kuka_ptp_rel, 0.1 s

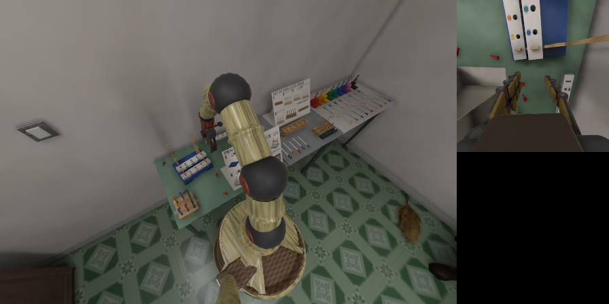R joints 11 23 31 87 2 39 -102, 607 -111 150, 1 2 -100, 100 -1 1, 56. Torso joints 249. Camera 35 149 970, 47 -33 -82, -58 -82 0

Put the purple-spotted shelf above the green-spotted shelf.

PTP_REL {A1 1.10, A2 3.05, A3 -0.78, A4 -3.10, A5 0.04, A6 0.81, A7 -0.50}
